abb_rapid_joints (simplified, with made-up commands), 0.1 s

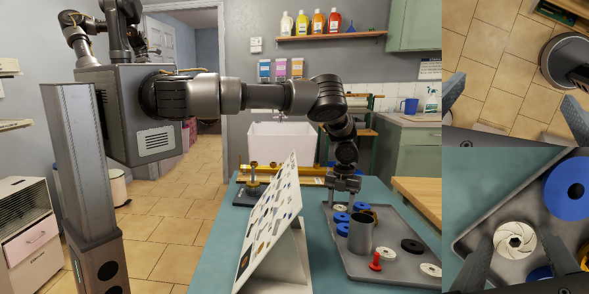R joints 90 43 -127 65 -56 15 -74, 573 -487 17, 0 0 -100, 17 -98 0, 54. L joints 4 135 15 115 -65 49 91, 378 435 462, 14 -14 -98, -72 -70 0, 110. Torso joints 811. Base. Camera -309 -820 490, 66 71 -27, 73 -69 -3
T_ROB_R: MoveAbsJ [90.0,42.8,-126.7,64.7,-56.2,14.9,-73.6], v10, fine, tool0;
T_ROB_R: g_MoveTo 54.2;
T_ROB_L: MoveAbsJ [3.5,135.4,14.7,115.2,-65.2,49.3,90.5], v10, fine, tool0;
T_ROB_L: g_MoveTo 110.0;
Set_torso [811.0];
Set_base [0.0,0.0,0.0];

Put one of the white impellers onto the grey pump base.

T_ROB_R: MoveAbsJ [90.1,42.9,-126.7,64.9,-56.2,14.8,-73.6], v10, fine, tool0;
T_ROB_R: g_MoveTo 40.2;
Set_base [0.1,0.0,0.0];
